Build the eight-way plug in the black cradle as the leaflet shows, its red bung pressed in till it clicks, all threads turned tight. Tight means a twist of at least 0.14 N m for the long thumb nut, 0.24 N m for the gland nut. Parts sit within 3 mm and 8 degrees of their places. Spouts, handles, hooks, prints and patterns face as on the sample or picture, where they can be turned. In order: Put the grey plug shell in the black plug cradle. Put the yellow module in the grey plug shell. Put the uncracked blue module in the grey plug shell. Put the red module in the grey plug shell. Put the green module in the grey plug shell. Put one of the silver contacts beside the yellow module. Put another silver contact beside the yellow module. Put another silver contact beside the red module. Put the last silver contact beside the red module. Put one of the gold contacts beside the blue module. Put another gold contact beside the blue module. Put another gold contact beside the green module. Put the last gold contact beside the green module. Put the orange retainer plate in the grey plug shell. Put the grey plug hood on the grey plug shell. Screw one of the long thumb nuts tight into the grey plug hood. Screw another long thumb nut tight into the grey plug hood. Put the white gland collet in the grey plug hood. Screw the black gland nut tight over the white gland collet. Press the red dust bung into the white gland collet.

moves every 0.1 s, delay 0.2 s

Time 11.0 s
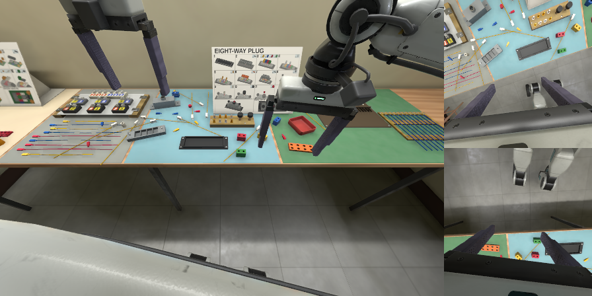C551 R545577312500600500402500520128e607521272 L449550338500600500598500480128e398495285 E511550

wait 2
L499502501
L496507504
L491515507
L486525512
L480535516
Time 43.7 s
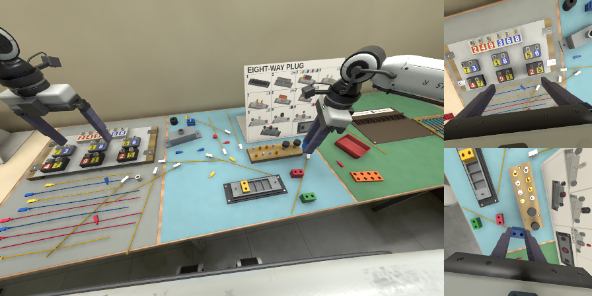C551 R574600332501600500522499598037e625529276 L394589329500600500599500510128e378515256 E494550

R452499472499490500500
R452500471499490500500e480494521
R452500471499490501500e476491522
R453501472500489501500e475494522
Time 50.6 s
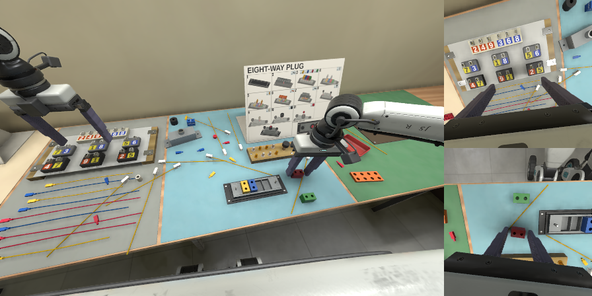C550 R570619318500600500400500498054e627535273 L394589329500600500599500510128e378515256 E494550

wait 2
R500500500500500500460
R500500500500500500460
R500500500500500500460
R500500500500500500460
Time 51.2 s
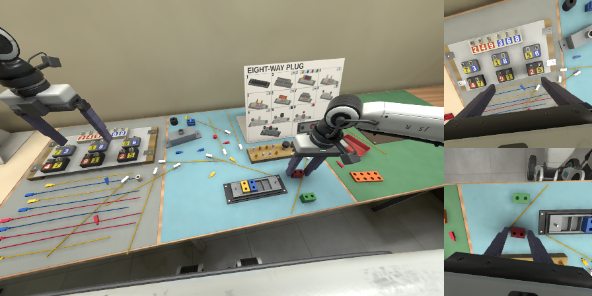C551 R569619318500600500400500498054e627535273 L394589329500600500599500510128e378515256 E494550

R500500500500500500490
R500500500500500500490
R500499500500500500490
R500496500
R500490500500502500500
R499482500500504500500
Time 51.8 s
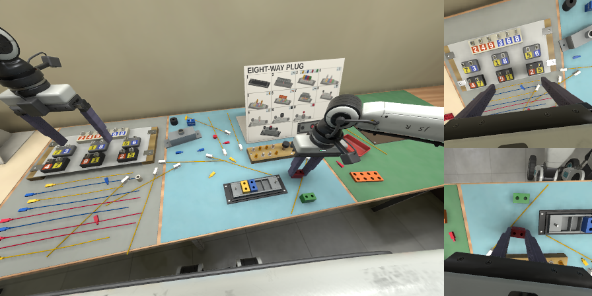C551 R570619318500600500400500498037e627535273 L394589329500600500599500510128e378515256 E494550

R498477499500509500500
R496477499500514500500
R493480497500517500500
R489483496500519500500
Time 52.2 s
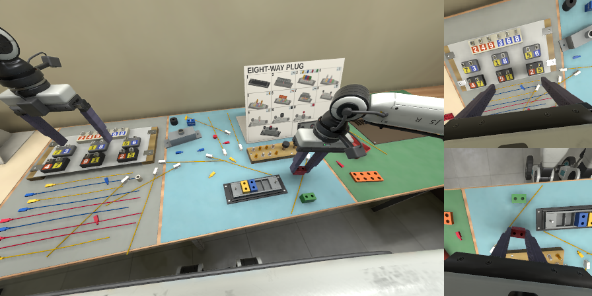C551 R569612318500600500400500506037e628534272 L394589329500600500599500510128e378515256 E494550

R485487495500519500500
R482491494500519500500
R479494492500519500500
R477496492500519500500e490493513
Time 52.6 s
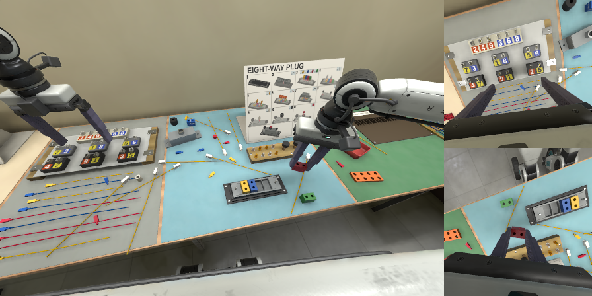C550 R565605316500600500405500533037e626532274 L394589329500600500599500510128e378515256 E494550

R476497492500519501500
R475498492500519501500
R474498491499519500500
R475498491499519500500
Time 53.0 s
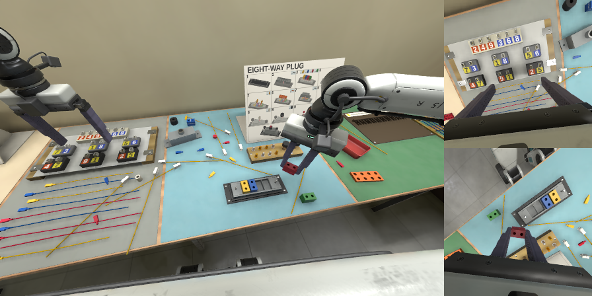C551 R555602313500600500419500558037e622529280 L394589329500600500599500510128e378514256 E494550

R476498491500519501500
R476498491500520501500
R477501492500520500500
R480504494500519500500
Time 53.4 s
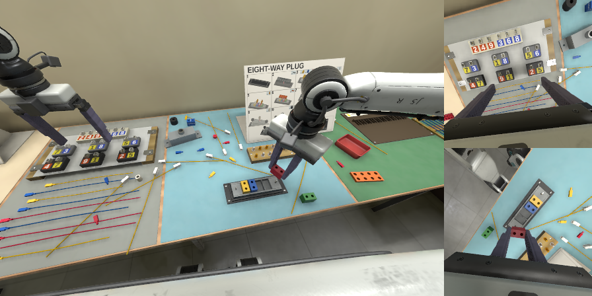C551 R544601309500600500439500579037e615528286 L394589329500600500599500510128e378514256 E494550

R485509495500519501500e488500509
R490514496500519501500e492501506
R494517497500516500500
R497518499500511500500
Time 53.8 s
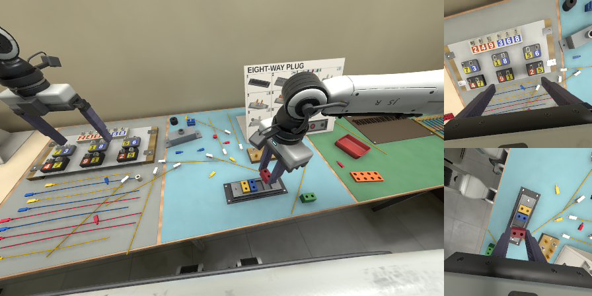C551 R535603306500600500464500593037e609527292 L394589329500600500599500510128e378514256 E494550

R499516500500506500500
R500511500
R500506500
R500503500
